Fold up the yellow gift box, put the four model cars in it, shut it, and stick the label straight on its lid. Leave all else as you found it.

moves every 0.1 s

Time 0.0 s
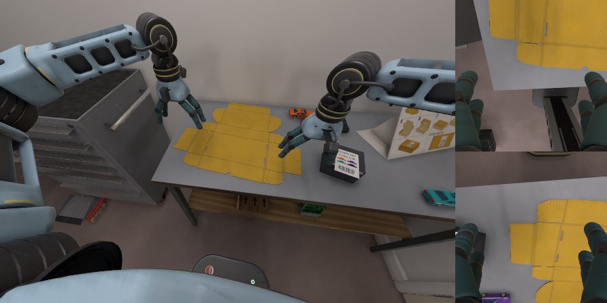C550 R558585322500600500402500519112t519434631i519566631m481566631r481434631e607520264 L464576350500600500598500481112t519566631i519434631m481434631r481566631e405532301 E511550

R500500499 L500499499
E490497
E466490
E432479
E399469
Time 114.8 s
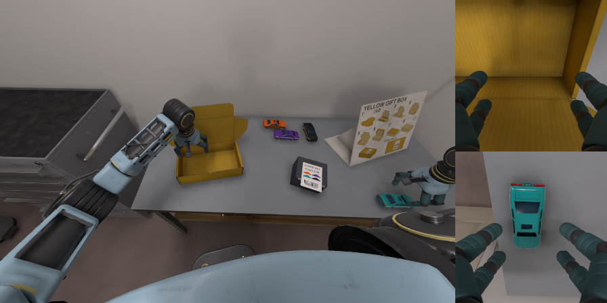C553 R665631305521598501497500600061t519461631i519539631m481539631r481461631e623531252 L464624349497598519401500483095t518556631i519444631m481444631r481556631e420586279 E488553

R497509493500505500500
R498514492t500498500i500502500m500502500
R501517494
R504521497
R507525498
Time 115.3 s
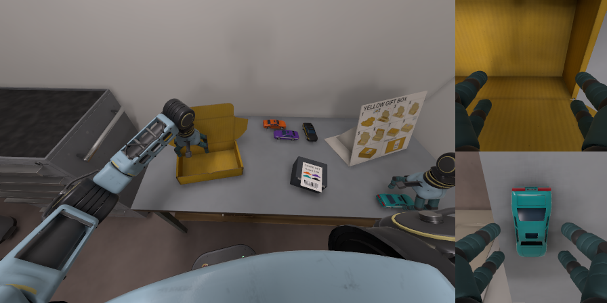C553 R666638303520598500501500600065t519459631i519540631m481541631r481460631e624533254 L464624349497598519401500483095t518556631i519444631m481444631r481556631e420586279 E488553

R505526499
R503525499
R500521499
R499517499
R499511498
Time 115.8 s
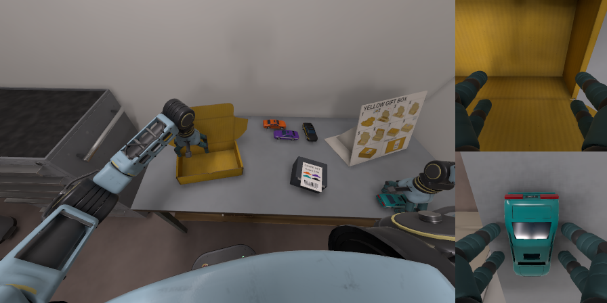C553 R667647303520598500501500600065t519459631i519541631m481541631r481460631e624539258 L464624349497598519401500483095t518556631i519444631m481444631r481556631e420586279 E488553

hold
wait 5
R499498500
hold
hold
hold
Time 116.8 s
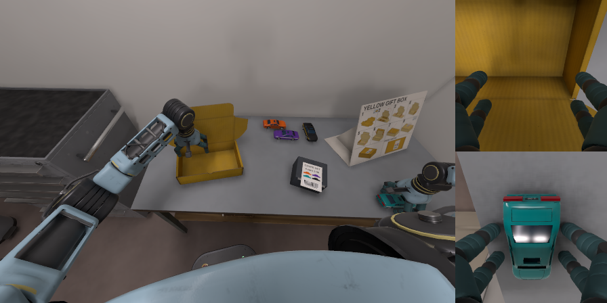C553 R667648303521598500501500600065t519459631i519541631m481541631r481460631e624540258 L464624349497598519401500483095t518556631i519444631m481444631r481556631e420586279 E488553

Rt500506500i500494500m500494500r500506500 L477500494
Rt500512500i500488500m500488500r500512500 L454500489
Rt500512500i500488500m500488500r500512500 L435500485
Rt500502500i500497500m500497500r500503500 L428499484
Rt500508498i500486497m500486497r500513497 L427499483
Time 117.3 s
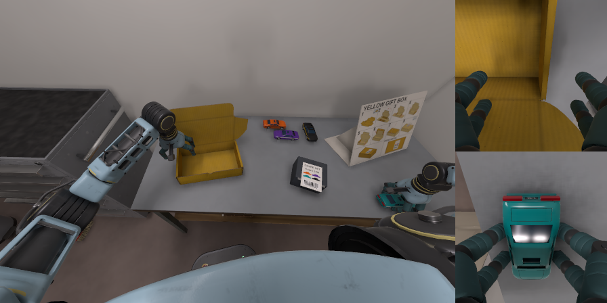C553 R667648303521598500501500600048t519468631i519532631m481532631r481468632e625540258 L448624345497598519401500483095t518556631i519444631m481444631r481556631e409587272 E488553

Rt500517495i500474492m500474492r500526492 L427499483
Rt500522493i500467488m500467488r500533488 L427499483e460489468
R499498499t500521494 L431500484
R499492499 L449500488
R499484499
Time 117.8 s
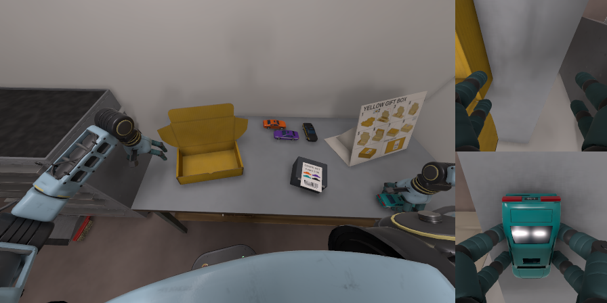C553 R667648303521598500501500600044t519470630i519530631m481530631r481470631e625540258 L421624339497598519401500484095t518556631i519444631m481444631r481556631e393584259 E488553

R500472499
R496463500
R474463504 L499499499
R448469509
R428475512e494477489
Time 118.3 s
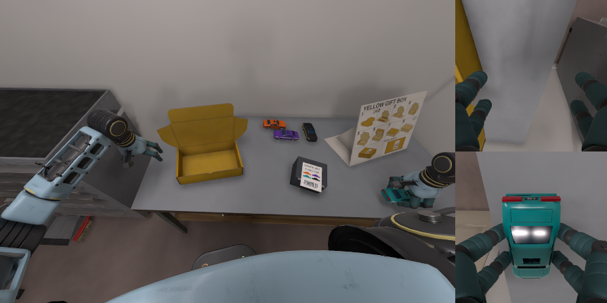C553 R661636305521598500501500600044t519470630i519530631m481530631r481470631e623531253 L418624339497598519401500483095t518556631i519444631m481444631r481556631e392584258 E488553

R419479514
R417480515
R416481515
R416480515
R415480515
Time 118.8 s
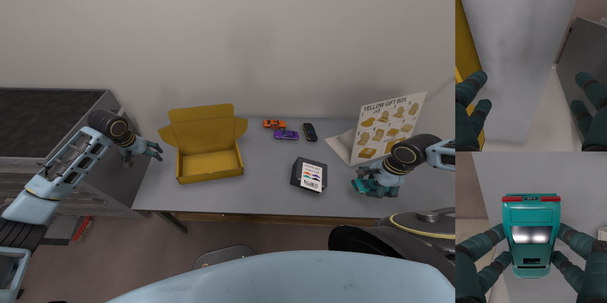C553 R629628311521598500501500600044t519470630i519530631m481530631r481470631e622526252 L418624339497598519401500483095t518556631i519444631m481444631r481556631e392584258 E488553

R415480515
R416481515
R416481515
R416481515
R416481514
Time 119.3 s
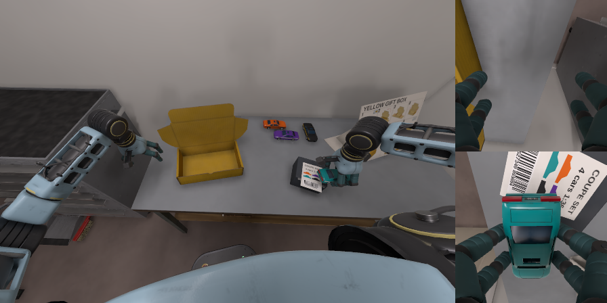C553 R595621317521598500501500600044t519470630i519530631m481530631r481470631e624535261 L418624339497598519401500483095t518556631i519444631m481444631r481556631e393584258 E488553

R416482514500498501500
R415485515500493501500
R415489515500486501500e465587562
R414496515500477500500e452575564
R413502514501469500500e445551563
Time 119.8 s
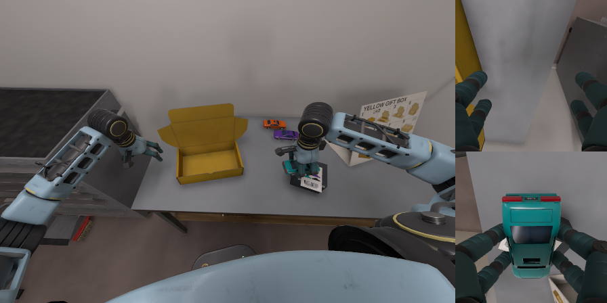C553 R562616324520598502489501599044t519470630i519530631m481530631r481470631e616566282 L418624339497598519401500483095t518556631i519444631m481444631r481556631e392584258 E488553

R413506514501463500500e443526561
R414507514501459500500e443506557
R415508514501458500500e439501551
R416509514501457501500e438503542
R416509514500457501500e436505534
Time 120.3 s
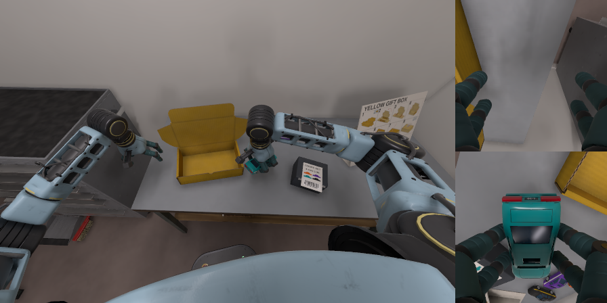C553 R528619330518598512439501579044t519470630i519530631m481530631r481470631e592573305 L418624339497598519401500483095t518556631i519444631m481444631r481556631e393584258 E488553

R416510514500457501500e436506527
R416510514500457501500e434502522
R416510514501457502500
R416510514501457502500
R417509514501457502500
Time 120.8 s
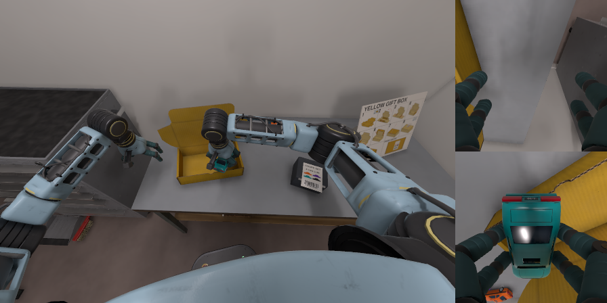C553 R494623336508598519405502532044t519470630i519530631m481530631r481470631e565574314 L418624338497598519401500483095t518556631i519444631m481444631r481556631e393584258 E488553

R417510515501457502500
R421509514501459502500
R443506510501470502500
R468503505
hold
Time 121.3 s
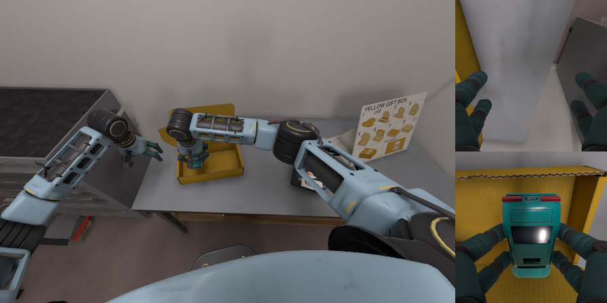C553 R467627341498598520401501484044t519470630i519530631m481530631r481470631e543572313 L419624338497598519401500483095t518556631i519444631m481444631r481556631e394584258 E488553

hold
hold
hold
R501499499
hold
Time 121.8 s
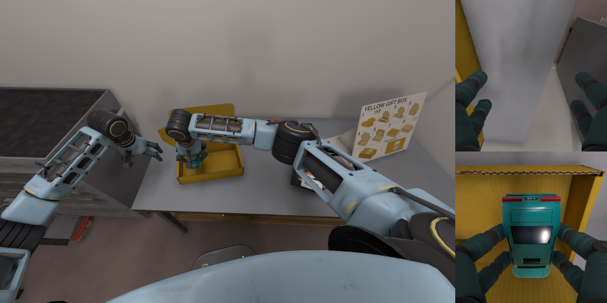C553 R466627342496598521402500483044t519470630i519530631m481530631r481470631e543572313 L418624338497598519401500483095t518556631i519444631m481444631r481556631e393584258 E488553

hold
L502498499
hold
hold
hold
R500510504
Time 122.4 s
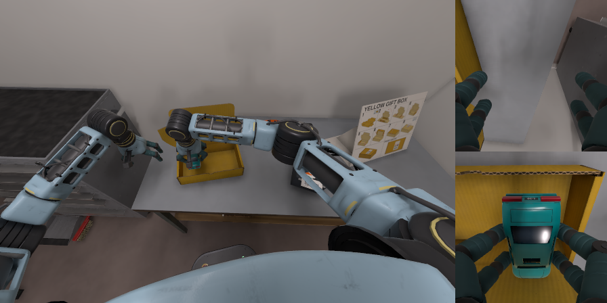C553 R466627342496598521401500483044t519470630i519530631m481530631r481470631e543572313 L419624338497598519401500483095t518556631i519444631m481444631r481556631e393584258 E488553

R499521509500501500500
R499530510
R499533507
R500533502
R501532500
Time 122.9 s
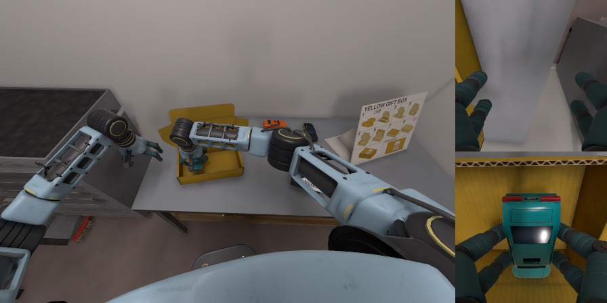C553 R465639345497598520401500484044t519470630i519530631m481530631r481470631e540576311 L419624338497598519401500483095t518556631i519444631m481444631r481556631e393584258 E488553

R501527499
R501522499
R502516499
R502511499
R502506499
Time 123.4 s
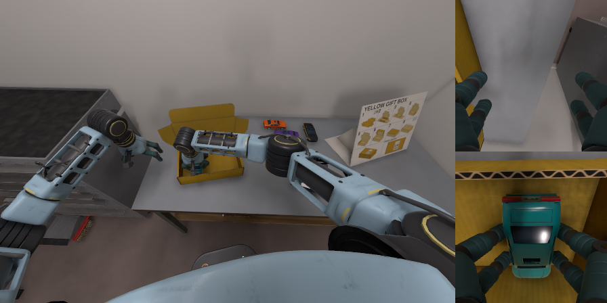C553 R465647345497598520401500484044t519470630i519530631m481530631r481470631e539579309 L419624338497598519401500483095t518556631i519444631m481444631r481556631e393584258 E488553

hold
hold
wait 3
R502499499
R503500499
hold
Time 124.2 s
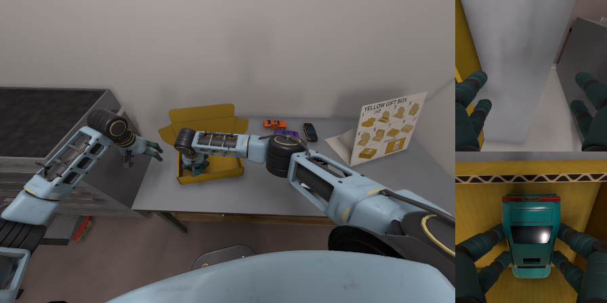C553 R466648345497598521401500484044t519470630i519530631m481530631r481470631e539580309 L419624338497598519401500483095t518556631i519444631m481444631r481556631e393584258 E488553

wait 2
Rt500515496i500475492m500475492r500524493
Rt500505499i500491498m500491498r500508498
Rt500499500i500501500m500501500r500499500
Rt500497500i500503500m500503500r500497500
Rt500497500i500503500m500503500r500497500
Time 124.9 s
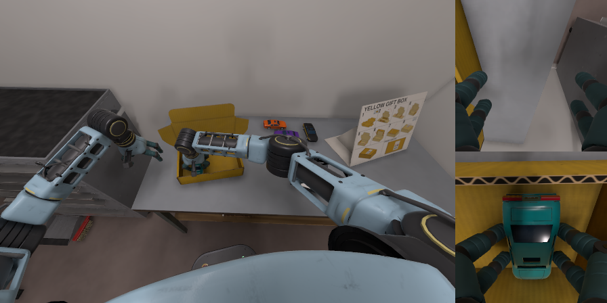C553 R466648345497598521401500484050t519467630i519534631m481533631r481467631e539580309 L419624339497598519401500483095t518556631i519444631m481444631r481556631e393584258 E488553

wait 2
Rr500499500
R501498499r500499500
R501493499t500499500
R501485499t500499501
R501474499t500499501
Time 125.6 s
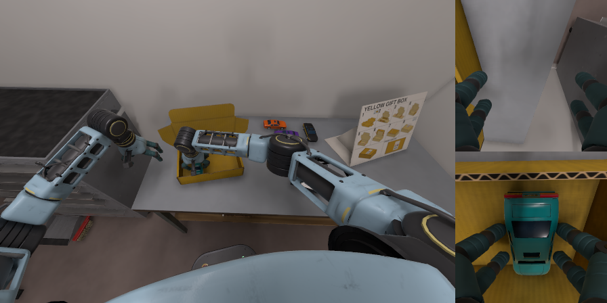C553 R466645345497598521401500484053t519465631i519534631m481534631r481466631e539579309 L419624338497598519401500483095t518556631i519444631m481444631r481556631e393584258 E488553

R501464499
R501458500
R502456497
R506457483
R511458467
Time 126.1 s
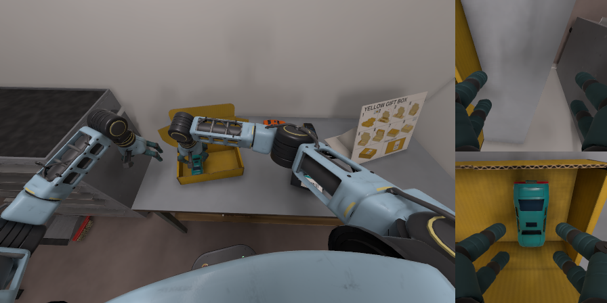C553 R466629342496598521401500484053t519465631i519534631m481534631r481466631e542574312 L419624338497598519401500483095t518556631i519444631m481444631r481556631e393584258 E488553

R515459455
R516462452e518493506
R513473463e511492505
Re505495503
hold
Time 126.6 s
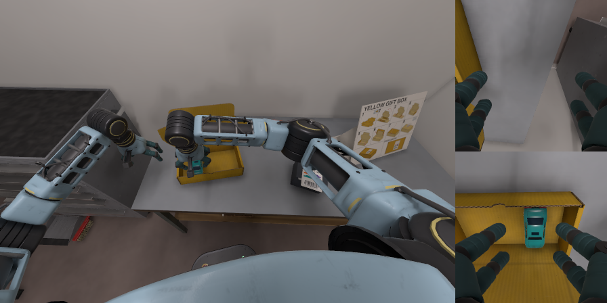C553 R471617329496598521401500484053t519465631i519534631m481534631r481466631e549571315 L419624339497598519401500483095t518556631i519444631m481444631r481556631e393584258 E488553

hold
hold
hold
B499499502
B497496509
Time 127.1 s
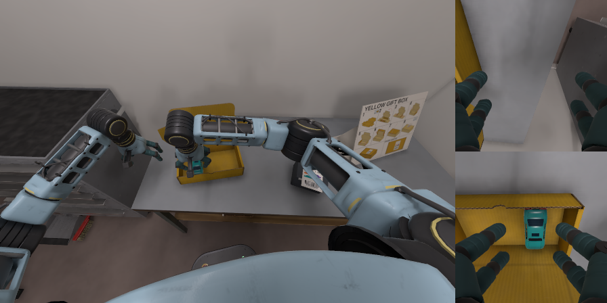C553 R471617328497598521401500484053t519465631i519534631m481534631r481466631e549571314 L419624338497598519401500483095t518556631i519444631m481444631r481556631e393584258 E488553

B493491519
B490485530
B486480539
B483476548
B480472557
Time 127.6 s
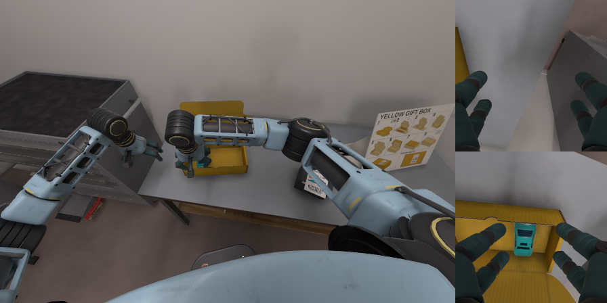C553 R471617328497598521401500484053t519465631i519534631m481534631r481466631e550571314 L419624338497598519401500483095t518556631i519444631m481444631r481556631e392584261 E488553

B478468565
B476464571
B475462575
B474460579
B473458582
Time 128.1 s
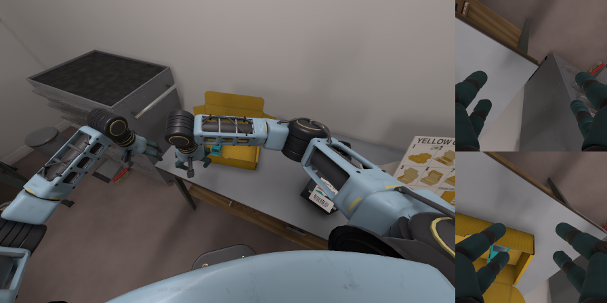C553 R471617328497598521401500484053t519465631i519534631m481534631r481466631e550571314 L419624339497598519401500483095t518556631i519444631m481444631r481556631e392584263 E488553

B472457584
B472458584
B472459583
B473460580
B475461576
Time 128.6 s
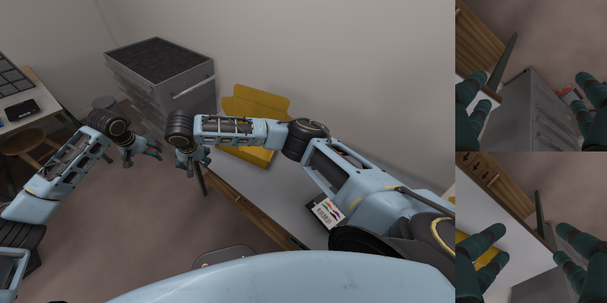C553 R471617328497598521401500484053t519465631i519534631m481534631r481466631e549571315 L419624339497598519401500483095t518556631i519444631m481444631r481556631e392584263 E488553

B476464570
B478468564
B481472557
B483476549
B486480540
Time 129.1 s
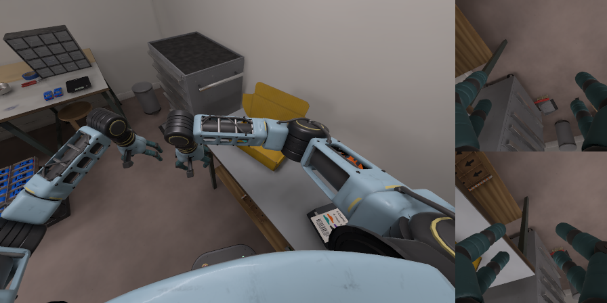C553 R471617328497598521401500484053t519465631i519534631m481534631r481466631e549571315 L418624339497598519401500483095t518556631i519444631m481444631r481556631e392584261 E488553

B489485530
B493490519
B497496509
hold
hold
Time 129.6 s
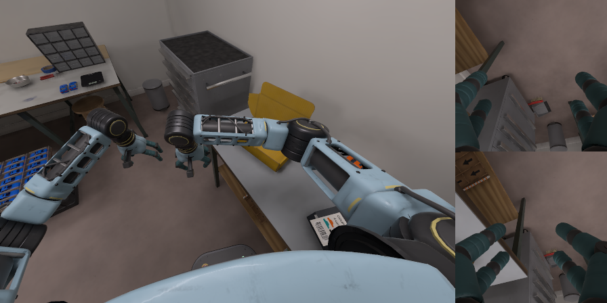C553 R471617328497598521401500484053t519465631i519534631m481534631r481466631e549571315 L418624339497598519401500483095t518556631i519444631m481444631r481556631e393584258 E488553

hold
hold
hold
hold
hold
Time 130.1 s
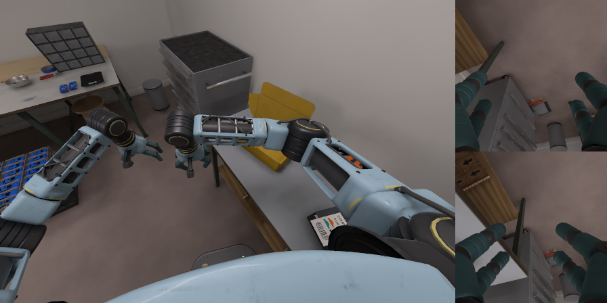C553 R471617328497598521401500484053t519465631i519534631m481534631r481466631e549571315 L419624339497598519401500483095t518556631i519444631m481444631r481556631e393584258 E488553

hold
hold
hold
R528501499499506501500
R555504499498513501500
R577506499497518502500
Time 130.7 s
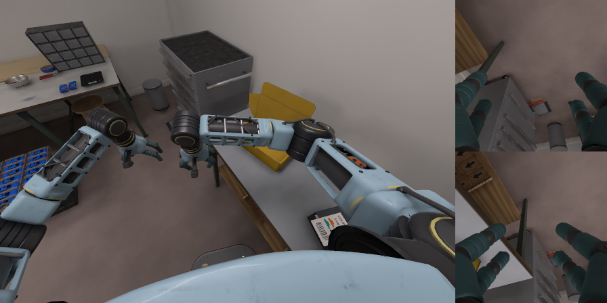C553 R477618328497598520401499489053t519465631i519534631m481534631r481466631e556572315 L419624339497598519401500483095t518556631i519444631m481444631r481556631e394584258 E488553

R585506499496521502500
R587506499496521501500
R587506498496521500500
R587507497496521500500
R587506496496521501500e575485463
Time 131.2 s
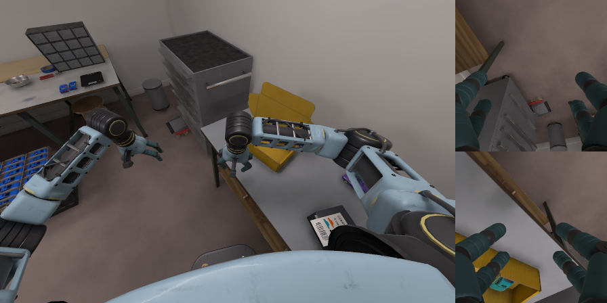C553 R511620328499599516401497517053t519465631i519534631m481534631r481466631e586574307 L418624339497598519401500483095t518556631i519444631m481444631r481556631e393584258 E488553

R587506494496522501500
R587505491496522501500
R586505489496521501500
R586505488496521501500
R586504488496521501500
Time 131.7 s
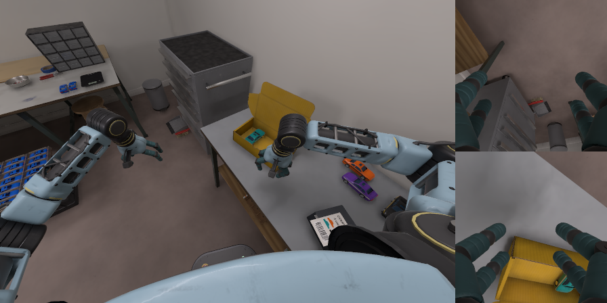C553 R545623325501599511411496545053t519465631i519534631m481534631r481466631e614563287 L418624339497598519401500483095t518556631i519444631m481444631r481556631e392584258 E488553

R585504488496521501500
R585504488496521500500
R585504487496521500500
R585504487496521501500
R585504487496521501500e504466455
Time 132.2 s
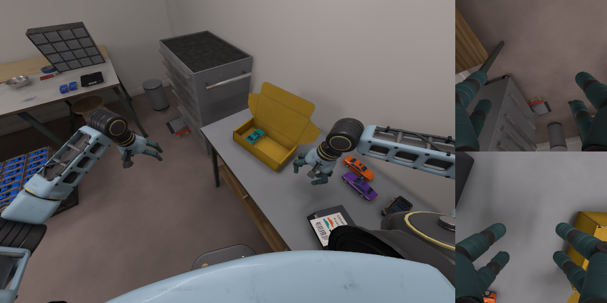C553 R579625321501600505427497569053t519465631i519534631m481534631r481466631e625544262 L418624339497598519401500483095t518556631i519444631m481444631r481556631e392584258 E488553

R585504487496520501500e501473461
R585504486497519501500e499480466
R584505481498515500500
R582505477498512500500
R581505472
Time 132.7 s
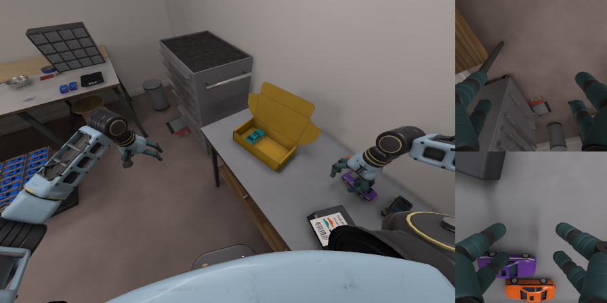C553 R613627314499600500446499584053t519465631i519534631m481534631r481466631e624535248 L418624339497598519401500483095t518556631i519444631m481444631r481556631e392584258 E488553

R580505469
R579505466
R578506465
R578506465
R574505467
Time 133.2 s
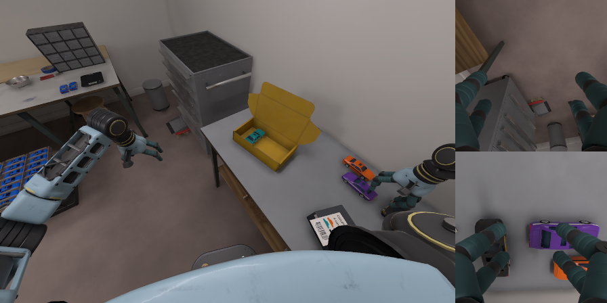C553 R645630302499600500449500586053t519465631i519534631m481534631r481466631e623533242 L418624339497598519401500483095t518556631i519444631m481444631r481556631e392584259 E488553

R554503476
hold
R510500494
hold
hold
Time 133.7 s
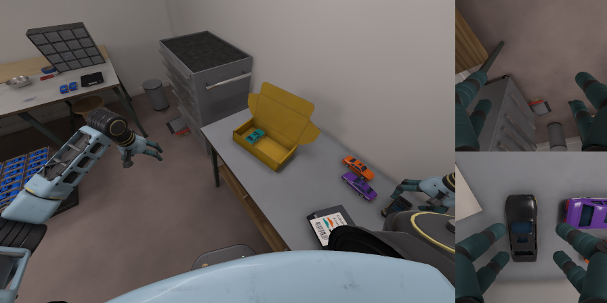C553 R659631296500600500449500586053t519465631i519534631m481534631r481466631e624535242 L418624339497598519401500483095t518556631i519444631m481444631r481556631e392584259 E488553

hold
hold
hold
R498499499
R497499499
hold
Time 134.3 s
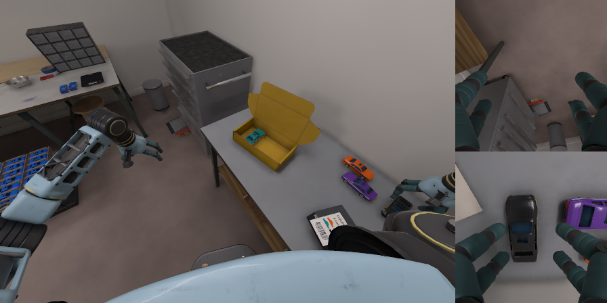C553 R658631296500600500449500586053t519465631i519534631m481534631r481466631e624534242 L418624339497598519401500483095t518556631i519444631m481444631r481556631e392584259 E488553

hold
hold
R509510495t500494500i500506500m500506500r500494500
R518520492501499500500i500507500m500507500r500493500
R520528494
R516530498
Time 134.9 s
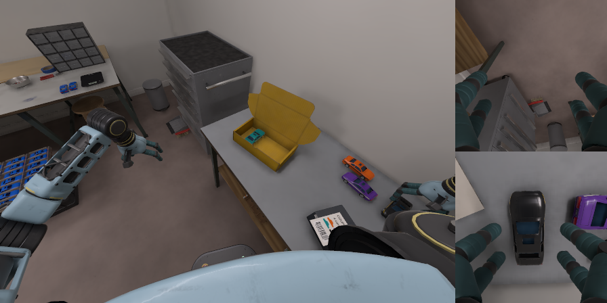C553 R662636295499600500448500586064t519460631i519540631m481540631r481460631e625538244 L418624339497598519401500483095t518556631i519444631m481444631r481556631e392584259 E488553

R508528500
R503526500
R500521499500500499500
R500517499
R500511499
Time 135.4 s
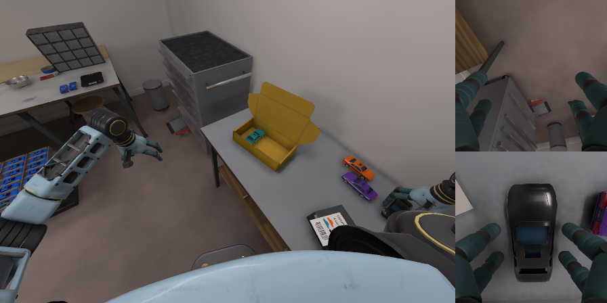C553 R665647295500600500448500585065t519459631i519541631m481541631r481459631e626543250 L418624339497598519401500483095t518556631i519444631m481444631r481556631e392584258 E488553

hold
hold
hold
hold
Rt500512500i500488500m500487500r500513500
hold
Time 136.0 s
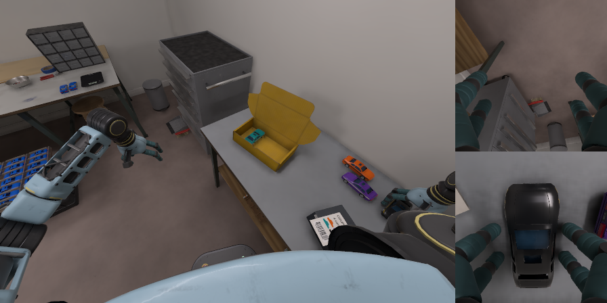C553 R665648295500600500448500585061t519462631i519539631m481539631r481461631e626544251 L418624339497598519401500483095t518556631i519444631m481444631r481556631e392584258 E488553

Rt500512500i500488500m500488500r500512500
Rt500501500i500498500m500497500r500502500
Rt500508498i500486497m500486497r500513497
Rt500516495i500473492m500473492r500526492
Rt500520493i500469489m500468489r500531489
Rt500519494r500530490
Ri500470490
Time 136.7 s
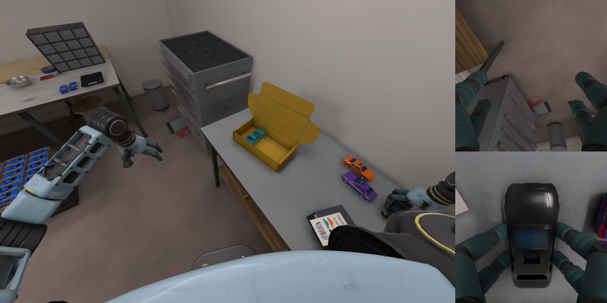C553 R665648295500600500448500585044t519471630i519531631m481531631r481470630e626544251 L418624339497598519401500483095t518556631i519444631m481444631r481556631e392584258 E488553

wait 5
R499495499
R499488499
R499478499
R500466498
R486464504500499500500
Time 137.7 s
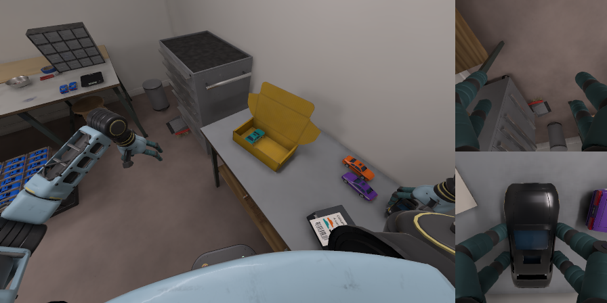C553 R664641295500600500448500585044t519471630i519531631m481531631r481470630e625541248 L418624339497598519401500483095t518556631i519444631m481444631r481556631e392584258 E488553

R465470513500498500500
R443479522500497500500e497486490
R430485528500497500500
R426487530500497501500
R424488530500496501500
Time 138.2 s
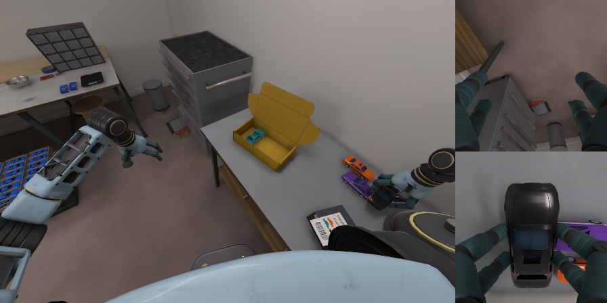C553 R642633304501600500445501583044t519471630i519531631m481531631r481470630e624535244 L418624339497598519401500483095t518556631i519444631m481444631r481556631e392584258 E488553

R424488530500496501500
R423489529500496501500
R423489530500496501500
R424488530501496501500
R425489531501496501500
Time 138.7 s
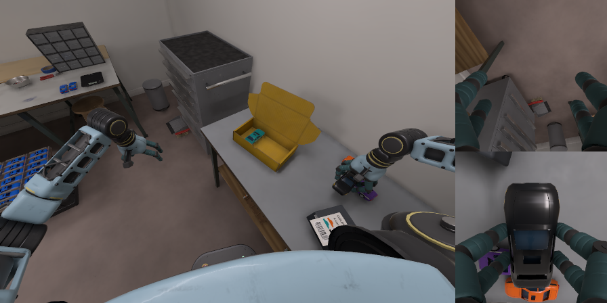C553 R612629317501600500440501580044t519471630i519531631m481531631r481470630e625536250 L418624339497598519401500483095t518556631i519444631m481444631r481556631e392584258 E488553

R426489533501497501500
R429491538500497501500
R432493543500496500500
R436496549501496500500
R439497553501496500500
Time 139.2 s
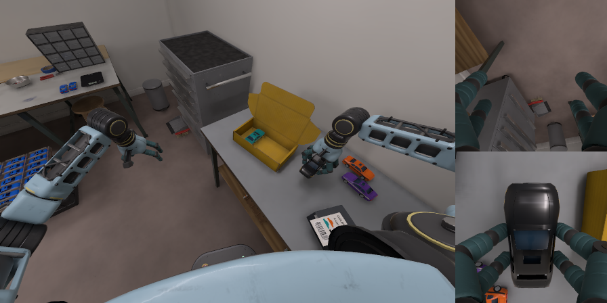C553 R584627334501600499436501577044t519471630i519531631m481531631r481470630e624549268 L418624339497598519401500483095t518556631i519444631m481444631r481556631e392584258 E488553

R441498556501497501500
R441498557501497501500e462538563
R442499557501497500500e454532562
R442499557501496500500e447525560
R442499558501496500500e441519556
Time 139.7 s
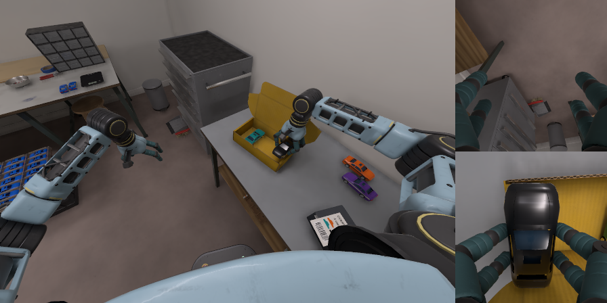C553 R561627357500600499433501574044t519471630i519531631m481531631r481470630e609565293 L418624339497598519401500483095t518556631i519444631m481444631r481556631e392584258 E488553

R442499558502496500500e435513552
R452499547502496500500
R469499529
hold
hold
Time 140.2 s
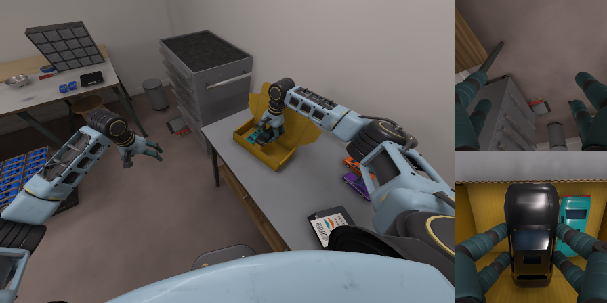C553 R547627371500600499430500572044t519471630i519531631m481531631r481470630e590568307 L419624338497598519401500483095t518556631i519444631m481444631r481556631e393584257 E488553

R501499500501500500500
hold
hold
hold
R502510501
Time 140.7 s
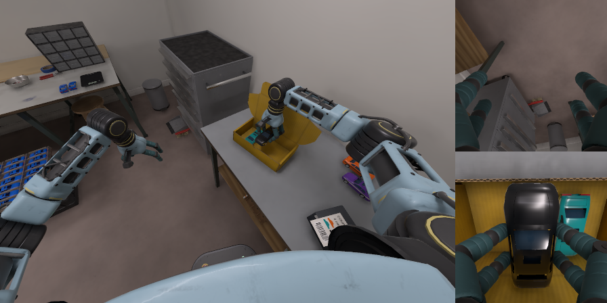C553 R547627372500600500430500572044t519471630i519531631m481531631r481470630e590568308 L418624338497598519401500483095t518556631i519444631m481444631r481556631e393584258 E488553

R504520504
R505530504
R504533503
R502534501
R501531499t500517496m500469489
